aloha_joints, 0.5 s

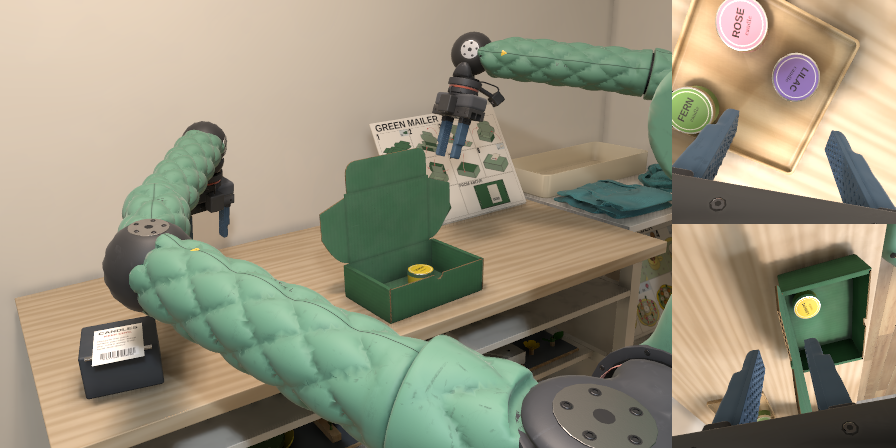R joints 118 45 -104 84 -55 87 -52, 850 -258 255, -4 34 -94, -100 -2 3, 35. L joints 99 26 -92 58 88 -87 44, 1059 224 115, 20 3 -98, 21 -98 1, 74. Torso joints 464. Base. Camera -189 614 566, 82 -47 -33, -51 -86 -5
[1.732, 0.461, -1.604, 1.017, 1.535, -1.520, 0.764, 0.67, 2.063, 0.790, -1.817, 1.471, -0.957, 1.520, -0.914, 0.32, 0.464, 0.000, 0.000, 0.000]

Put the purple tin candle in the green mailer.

[1.712, 0.393, -1.598, 0.883, 1.518, -1.505, 0.708, 0.67, 2.063, 0.790, -1.817, 1.472, -0.957, 1.520, -0.913, 0.32, 0.464, 0.000, 0.000, 0.000]
